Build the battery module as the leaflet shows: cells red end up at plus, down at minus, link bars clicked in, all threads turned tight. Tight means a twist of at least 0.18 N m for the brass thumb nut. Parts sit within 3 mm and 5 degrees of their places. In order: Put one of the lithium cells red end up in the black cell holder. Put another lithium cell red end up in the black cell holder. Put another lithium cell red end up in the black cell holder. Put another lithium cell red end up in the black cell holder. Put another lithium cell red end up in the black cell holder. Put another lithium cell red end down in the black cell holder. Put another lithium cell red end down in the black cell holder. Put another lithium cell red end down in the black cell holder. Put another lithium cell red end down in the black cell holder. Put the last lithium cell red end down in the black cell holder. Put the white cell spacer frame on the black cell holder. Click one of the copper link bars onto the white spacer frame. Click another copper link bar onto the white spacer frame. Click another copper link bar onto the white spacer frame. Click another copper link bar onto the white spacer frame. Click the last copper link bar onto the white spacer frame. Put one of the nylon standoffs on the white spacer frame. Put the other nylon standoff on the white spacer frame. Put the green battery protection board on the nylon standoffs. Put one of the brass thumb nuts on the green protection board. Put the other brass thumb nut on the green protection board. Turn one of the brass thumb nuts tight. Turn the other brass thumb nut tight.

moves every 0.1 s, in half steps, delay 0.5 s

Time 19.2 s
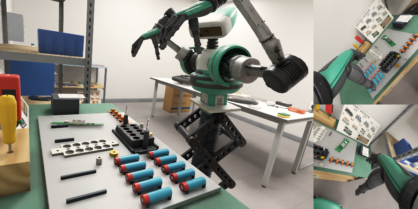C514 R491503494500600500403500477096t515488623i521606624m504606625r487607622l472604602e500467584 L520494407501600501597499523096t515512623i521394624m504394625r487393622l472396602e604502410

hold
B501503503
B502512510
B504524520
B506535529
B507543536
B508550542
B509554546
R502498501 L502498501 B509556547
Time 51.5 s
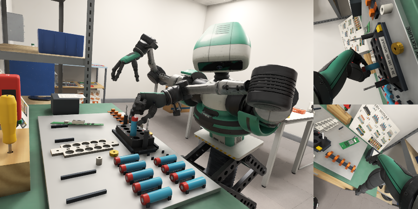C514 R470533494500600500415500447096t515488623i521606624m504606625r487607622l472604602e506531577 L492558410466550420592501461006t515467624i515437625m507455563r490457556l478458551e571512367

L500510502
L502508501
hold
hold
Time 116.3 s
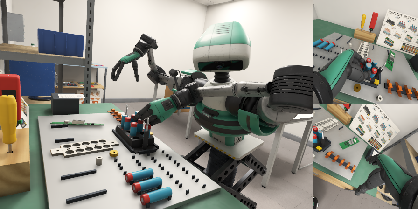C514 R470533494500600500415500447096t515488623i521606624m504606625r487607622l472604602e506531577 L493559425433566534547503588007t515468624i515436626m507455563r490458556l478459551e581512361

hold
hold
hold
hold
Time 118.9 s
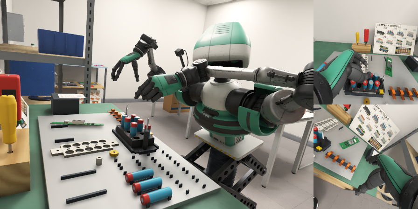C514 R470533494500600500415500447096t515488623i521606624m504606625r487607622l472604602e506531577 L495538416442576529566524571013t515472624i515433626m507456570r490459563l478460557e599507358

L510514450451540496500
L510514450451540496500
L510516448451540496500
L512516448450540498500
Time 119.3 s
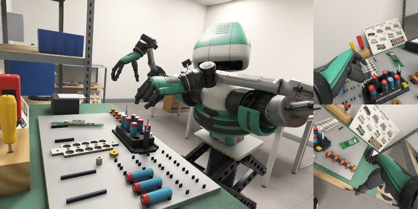C514 R470533494500600500415500447096t515488623i521606624m504606625r487607622l472604602e506531577 L497541404451585516584541536012t515472624i515433626m507457573r490460566l479460559e611514355

L512516448450540498500
L512516448451540496500
L512516450451540496500
L512516450450540496500
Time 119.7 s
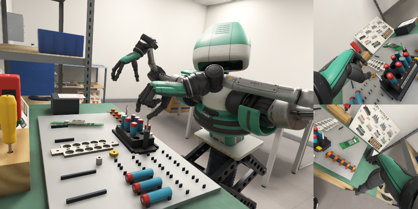C514 R470533494500600500415500447096t515488623i521606624m504606625r487607622l472604602e506531577 L499545392456590499589544493012t515472624i515434626m507457574r490460566l478460559e619518354

L512518448450540496500
L512522448450540496500
L512526448451540496500
L512542456458534496500e504506501
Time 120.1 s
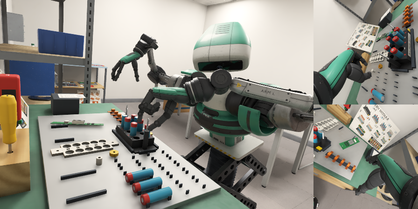C514 R470533494500600500415500447096t515488623i521606624m504606625r487607622l472604602e506531577 L501548380454587481582533452012t515472624i515434626m507457574r490460566l478460559e624522354

L509562469470526497500
L504562483483514498500
L502556493
L500536500
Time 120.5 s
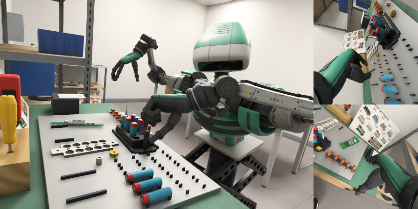C514 R470533494500600500415500447096t515488623i521606624m504606625r487607622l472604602e506531577 L504552368448578466563508423012t515472624i515434626m507457574r490460566l478460559e625525354

L500518502
L500506502
hold
hold
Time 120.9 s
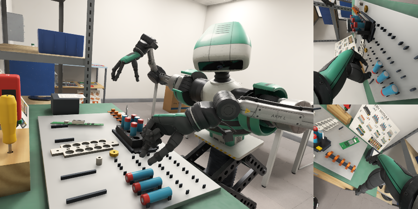C514 R470533494500600500415500447096t515488623i521606624m504606625r487607622l472604602e506531577 L505565364444573461553495415012t515472624i515434626m507457574r490460566l478460559e626527354

L500508500500502498500
L500516500501502496500
L500520500
L500518500
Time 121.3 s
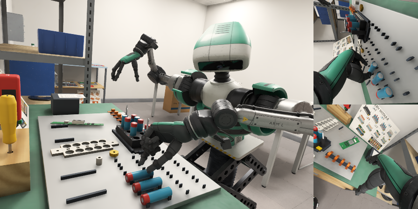C514 R470533494500600500415500447096t515488623i521606624m504606625r487607622l472604602e506531577 L505568364444573461553495415012t515472624i515434626m507457574r490460566l478460559e626528354

L500514500
L500510500
hold
hold
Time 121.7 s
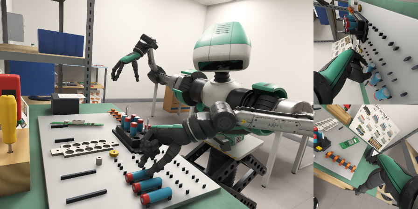C514 R470533494500600500415500447096t515488623i521606624m504606625r487607622l472604602e506531577 L505571364445575462552495415012t515472624i515434626m507457574r490460566l478460559e625528353

hold
L502500500t500495500i501506500
hold
Li501507500
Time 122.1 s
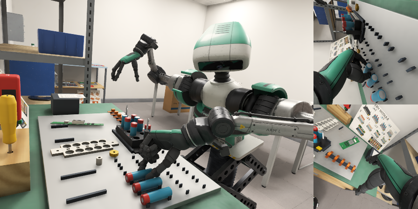C514 R470533494500600500415500447096t515488623i521606624m504606625r487607622l472604602e506531577 L504573364445575462552495415012t515472624i515434626m507457574r490460566l478460559e625529353

Li500505499
Lt501492497i501511496m500500498r500500498l501500499
Lt501485495i502516494m500500497r500500497l501500497
L500498500t502483494i503518493
L500494500500502498500m500500497r500500497
L497482505505498497500m500500497r500500497l500500498
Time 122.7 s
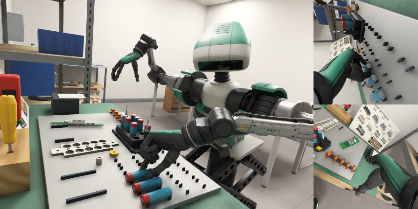C514 R470533494500600500415500447096t515488623i521606624m504606625r487607622l472604602e506531577 L505573364445575462552495415008t515470625i516437626m507456574r490460566l478460559e625529353

L493468512513492495500m500500497l500500498
Re500502500 L485462524524486488500t501483495i503517494m500500497r500500497l500499498e473472499
L477464539537478483500e456464499
L470468547544474479500m500500497r500499497l500499498e452464500
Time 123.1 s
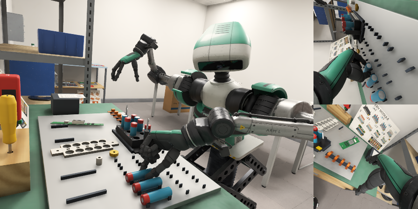C514 R470533494500600500415500447096t515488623i521606624m504606625r487607622l472604602e506531577 L505573364446575462552495415006t515469624i515439625m507456571r490460564l479460557e624529353

L469472549546472478500
L471472549546472478500m500500497r500499498l500499498
L472474546546472478500
L470474547546472478500m500499498r500499498l500499498
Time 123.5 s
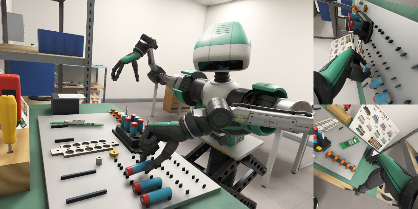C514 R470533494500600500415500447096t515488623i521606624m504606625r487607622l472604602e506531577 L503567368454583469558502419007t515469624i515439625m507456568r490460560l479460554e619523353

L470476547547472480500
L472476546547472480500e461484508
L472476546546472478500r499498499e467484508
L472476546546472478500e467488508
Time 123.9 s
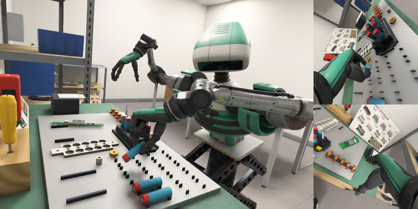C514 R470533494500600500415500447096t515488623i521606624m504606625r487607622l472604602e506531577 L497562379474596492576515436007t515469624i516439625m507456565r490459558l478459552e608518354

L472478546546474478500e471492507
L472480546547472480500e473494507
L475482548548472480500e476502504
L478488543545474481500e481516499
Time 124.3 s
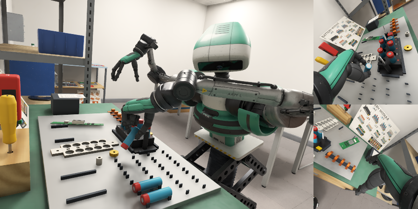C514 R470533494500600500415500447096t515488623i521606624m504606625r487607622l472604602e506531577 L491557391489597523590519461007t515469624i516439625m507455563r490458556l478458551e599514355

L481500538539478482500e483524496
L494510533528484487500e492524494
L515514527
L528512520502498500500
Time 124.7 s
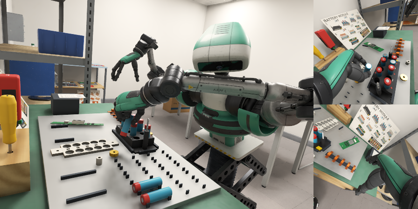C514 R470533494500600500415500447096t515488623i521606624m504606625r487607622l472604602e506531577 L485552402497584553598512487007t515469624i516439625m507455563r490457556l478458550e593513357

L526508514
L517508510
L507510502
hold
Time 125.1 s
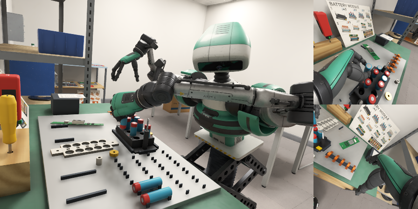C514 R470533494501600500415500447096t515488623i521606624m504606625r487607622l472604602e506531577 L483552411497569572600501503007t515469624i516439625m507455563r490457556l478458550e592517356

L500502500
L500500502
hold
Lt503483494
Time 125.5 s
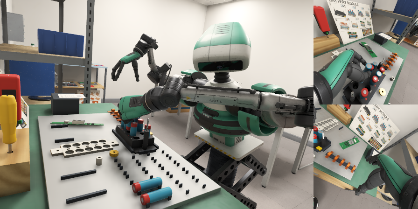C514 R470533494500600500415500447096t515488623i521606624m504606625r487607622l472604602e506531577 L487554414496569572600502503007t515469624i516439625m507455563r490457556l478458550e595518355

hold
hold
L500500500501500498500t502486496i502514495
L500500500504500493500t502488497i502513496
L498502500506500492500t502489497i502512496
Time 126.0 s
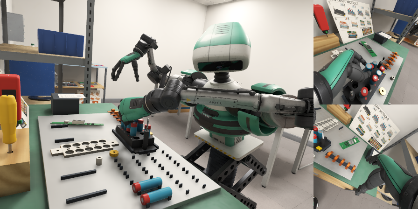C514 R470533494500600500415500447096t515488623i521606624m504606625r487607622l472604602e506531577 L487555414497569572600501503007t515469624i516439625m507455563r490457556l478458550e595518355

L498504500t502489497i502511497
L500506500t501490497i501510497
L502506500i501509497
L502508500t501491498
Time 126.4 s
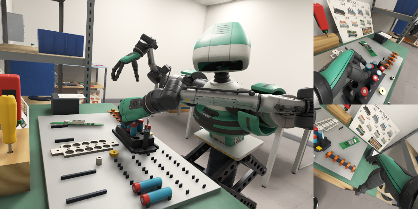C514 R470533494500600500415500447096t515488623i521606624m504606625r487607622l472604602e506531577 L487555414498568573600499503007t515469624i515439625m507455563r490457556l478458550e594518355

L500510500
L500510500
L500510500i501509498
L500508502492500500500
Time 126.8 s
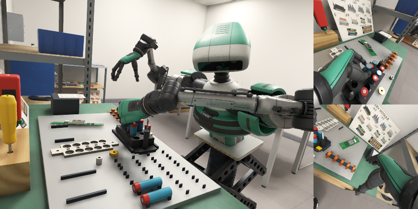C514 R470533494500600500415500447096t515488623i521606624m504606625r487607622l472604602e506531577 L487556414500567574600497503008t515469624i515438626m507455563r490457556l478458550e593519355

L501504504479500499500e495464512
L501504506475500500500
L501506506479500499500
L500508502483500498500
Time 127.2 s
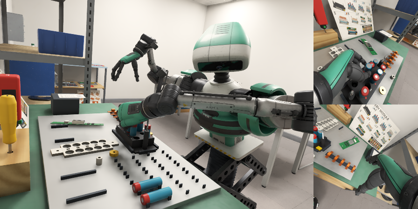C514 R470533494500600500415500447096t515488623i521606624m504606625r487607622l472604602e506531577 L487559414500567574600497503008t515470624i515438625m507455563r490457556l478458550e593520355

L500510502484500500500
L500508502485500500500
hold
L500500500
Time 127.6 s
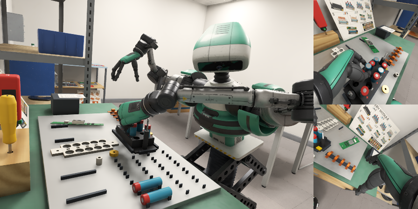C514 R470533494500600500415500447096t515488623i521606624m504606625r487607622l472604602e506531577 L487561414500577563600497504008t515469624i515438626m507455563r490457556l478458550e592513357

hold
hold
Lt500494498i501507498
Lt500498500i500502500
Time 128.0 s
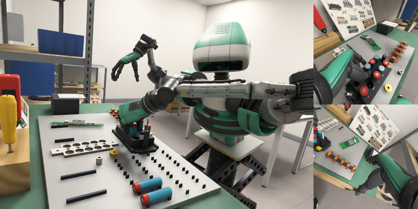C514 R470533494500600500415500447096t515488623i521606624m504606625r487607622l472604602e506531577 L487562414500583556600497504008t515469624i515438626m507455563r490457556l478458550e591509359

Lt500501500i500499500
Lt500501500i500498500
Lt500502500i500498500
Lt500502500i499498500
Lt500503500i499497500
Li500498500
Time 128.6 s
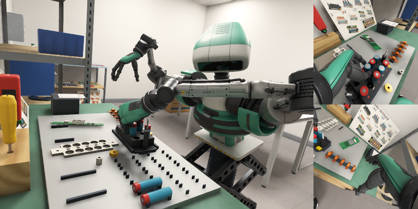C514 R470533494500600500415500447096t515488623i521606624m504606625r487607622l472604602e506531577 L487562414500583556600497504009t515470624i515437626m507455563r490457556l478458550e591509359

hold
hold
L500494500
L500476500
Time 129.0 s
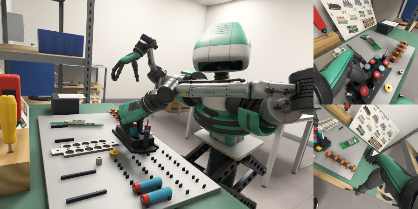C514 R470533494500600500415500447096t515488623i521606624m504606625r487607622l472604602e506531577 L487563414500583556600497504013t515473624i515434626m507455563r490457556l478458550e591509359

L500452500e508480506
L501430498499502502500t500499500i500499500m500501505r500501502l500501501
L506422490491506504500m499501506r500502506l501502505
L516446465476516510500i500500499m499501504r500502504l500502504
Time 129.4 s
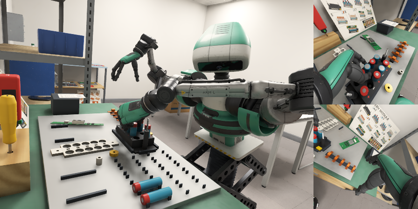C514 R470533494500600500415500447096t515488623i521606624m504606625r487607622l472604602e506531577 L487562414500583556600497504015t515474624i515433626m507455563r490457556l478458550e591509359

L525476442463528517500m499500506r500501507l501502506
L530504431456534521500m500500505r500501505l500500503e538516486
L532518430454534522500m500500505r500501505l500500503e540520486
L531524434454534522500r500500502l501500502e542524485
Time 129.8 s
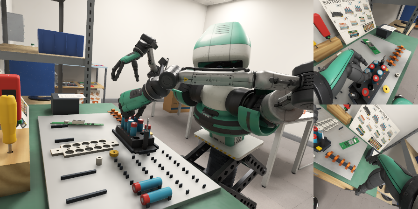C514 R470533494500600500415500447096t515488623i521606624m504606625r487607622l472604602e506531577 L487549413500585553600499502014t515474624i515433626m507456567r490458558l478459552e593505360

L531526434456534521500r500500501e544524487
L532526432456534521500l501500501
L534526430454532522500m500500501l500500501
L532528430454532522500
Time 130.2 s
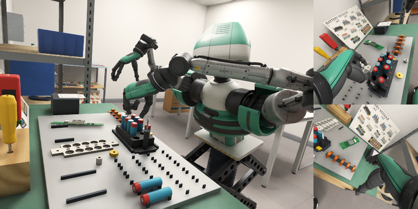C514 R470533493501600500415500447096t515488623i521606624m504606625r487607622l472604602e506531577 L493548398495597526597511477014t515473624i515433625m506457573r490460565l478460557e600509357

L532528432454534522500
L532528432454534522500
L534528432454534522500
L532528432455532519500
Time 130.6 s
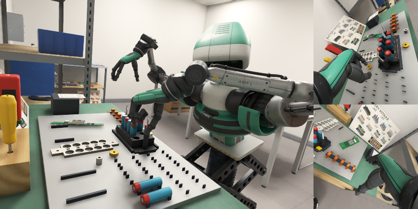C514 R470533494500600500415500447096t515488623i521606624m504606625r487607622l472604602e506531577 L499554382481598496585514449014t515473624i515433625m506457574r490460566l479461559e611515354

L528530439461528518500
L520532456472520513500
L514530474483512506500
L505522488490506502500
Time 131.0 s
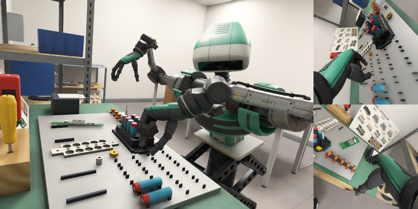C514 R470533494501600500415500447096t515488623i521606624m504606625r487607622l472604602e506531577 L506560366460587471567506426014t515473624i515433625m506457574r490460566l478461559e622525353

L501512496
L500504500
hold
hold
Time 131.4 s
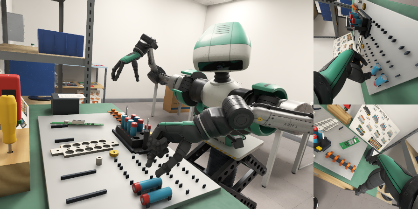C514 R470533494500600500415500447096t515488623i521606624m504606625r487607622l472604602e506531577 L510566356446575462554496416014t515473624i515433625m506457574r490460566l478461559e630531355

L500500500
L500508500502502500500
L500516500503502497500
L500520500
L500518500
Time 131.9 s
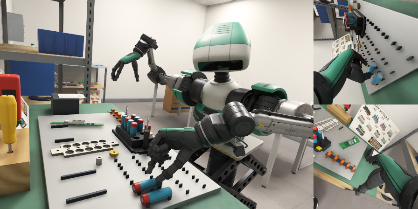C514 R470533494500600500415500447096t515488623i521606624m504606625r487607622l472604602e506531577 L510568355445574461553494415014t515473624i515433625m506457574r490460566l478461559e630531355

L500514500
L500510500
hold
hold
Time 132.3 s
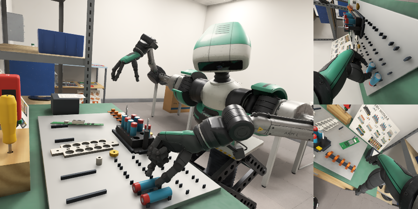C514 R470533494500600500415500447096t515488623i521606624m504606625r487607622l472604602e506531577 L510571355446575462552495415014t515473624i515433625m506457574r490460566l478461559e630531354

hold
hold
hold
hold
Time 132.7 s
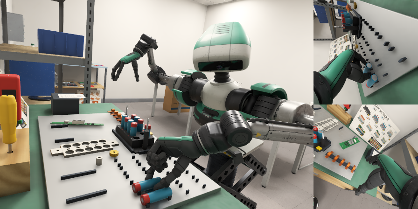C514 R470533494500600500415500447096t515488623i521606624m504606625r487607622l472604602e506531577 L510573355446575462552495415013t515473624i515433625m506457574r490460566l478461559e630532354

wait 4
Lt500497500i500502500
Lt500495500i500504500
hold
Lt500496500i500504500
Lt500499500i500501500
Lt500493498i501507498m500500499r500500499l501500499
Lt501487496i502513496m500500497r500500497l501500497
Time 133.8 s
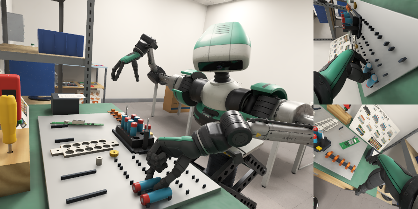C514 R470533494500600500415500447096t515488623i521606624m504606625r487607622l472604602e506531577 L510573355446575462552495415010t515471624i515434625m506457574r490460566l478461559e630532354

Lt502483494i503516494
Lm500500497r500500497
L500498502500502500500i502516495m500500497r500500497l501500498
L501492504m500500497l501500498e500494500
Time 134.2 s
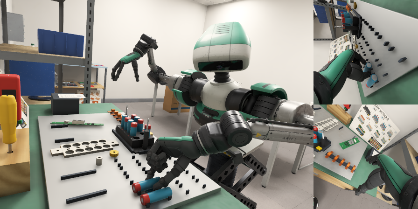C514 R470533494500600500415500447096t515488623i521606624m504606625r487607622l472604602e506531577 L510573355446575462552495415008t515469625i515436625m506457574r490460566l479461559e630532354

L499474511505496497500t501484495m500500497r500500497l500500498e496488499
L496454524515492492500m500500497r500500497l500500498e487482497
L490446542529484484500e474472496
Re498504499 L484442558542476479500m500500497r500499497l500499498e462462495
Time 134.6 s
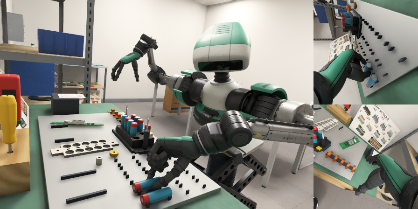C514 R470533494500600500415500447096t515488623i521606624m504606625r487607622l472604602e506531577 L510573355446575463552495415006t515468624i516437625m506457570r490460562l479461556e630532354

L481442565548472476500
L483446564549472473500
L481442565549474473500m500499498r500499499l500499499
L484446566549472473500
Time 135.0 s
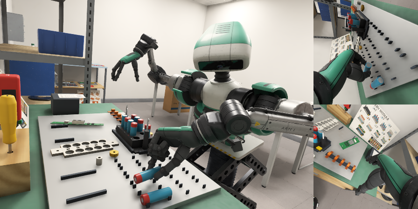C514 R470533494500600500415500447096t515488623i521606624m504606625r487607622l472604602e506530577 L509565360453583469557501418006t515468624i515437625m506457567r490460559l479461554e627528354

L484446566549472475500e465464507
L483448564549472475500m500499499r500499499l500499499
L483450564549472473500
L485450564551472473500
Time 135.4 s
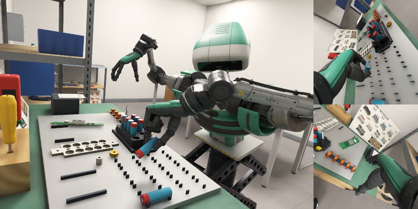C514 R470533494501600500415500447096t515488623i521606624m504606625r487607622l472604602e506531577 L506554375476597494575514435006t515468624i515437625m507456564r490459557l478459552e617520354

L485450564549472475500
L485452564549472475500
L485462565549472475500
L486480561548474476500e485508498
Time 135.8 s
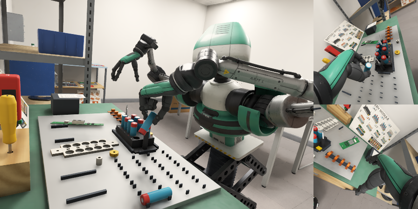C514 R470533494500600500415500447096t515488623i521606624m504606625r487607622l472604602e506531577 L503543391494596526590517459007t515468624i515437625m507455563r490458556l478458551e609513355

L492520543533482483500e493530489
L497556521518490491500
L500564506
L500550502
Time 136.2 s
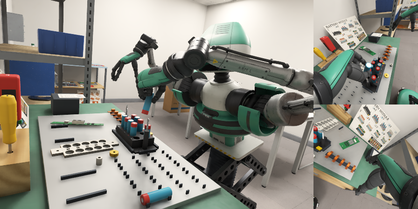C514 R470533494500600500415500447096t515488623i521606624m504606625r487607622l472604602e506531577 L500532406502581559598508485007t515468624i515437625m507455563r490458556l478458551e604510356

L502532500
L500516500
L500506500
hold
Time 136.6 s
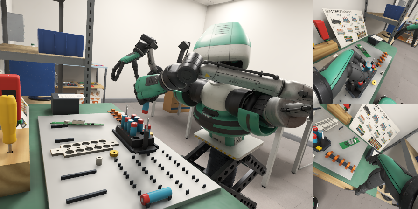C514 R470533493501600500415500447096t515488623i521606624m504606625r487607622l472604602e506531577 L499540413503569572600501495007t515468624i515437625m507455563r490458556l478458551e603516354

hold
Lt502485495i502515495r499499500
L502502500503500497500t502487496i502513496
L501504498505500495500t502489497i502512497
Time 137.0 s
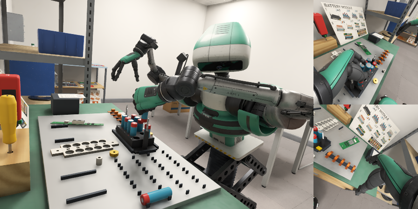C514 R470533494500600500415500447096t515488623i521606624m504606625r487607622l472604602e506531577 L499545413503569572600502494007t515468624i515437625m507455563r490458556l478458551e603518354

L501506498503500495500t502490497i502511497
L502508500i502510497
L500512502t501491498
L500512500i501509497
L500510500
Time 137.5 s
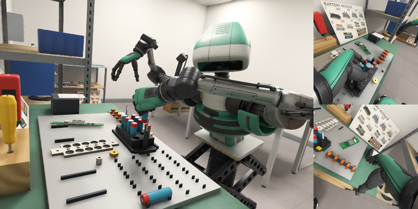C514 R470533494500600500415500447096t515488623i521606624m504606625r487607622l472604602e506531577 L499546413504568573600500494007t515468624i515437625m507455563r490457556l478458551e603518354

L500510500t502491498
L502510500i501508498
L502510500e502496501
L500510502t501491498
